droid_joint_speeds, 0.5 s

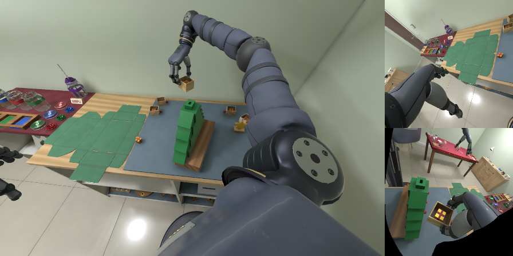R joints 104 49 -101 48 135 -105 -83, 550 -390 312, -18 0 -98, -3 100 0, 44, tips 15 15 124, 24 75 125, 6 75 126, -10 43 56, -22 42 51. L joints 111 56 -90 130 75 -86 75, 460 180 332, 0 0 -100, -100 0 0, 96, tips 15 12 123, 21 -106 124, 4 -106 125, -13 -107 122, -28 -104 102. Torso joints 755. Base. Head -42 50. Camera 108 -52 622, 48 -43 -77, -67 -74 0

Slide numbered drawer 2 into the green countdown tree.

[-0.23, -0.17, -0.02, 0.37, -0.06, 0.09, -0.38, 0.69, -0.001, -0.003, 0.000, 0.000, 0.000, 0.000, -0.001, 0.002, 0.000, 0.000, 0.000, 0.000, 0.000, 0.000, 0.000, 0.01, -0.01, 0.01, 0.00, 0.01, -0.01, 0.00, 0.00, 0.000, 0.000, 0.000, 0.000, 0.000, 0.000, 0.000, 0.000, 0.000, 0.000, 0.000, 0.000, 0.000, 0.000, 0.000, -0.003, 0.000, 0.000, 0.000, 0.00, 0.00]
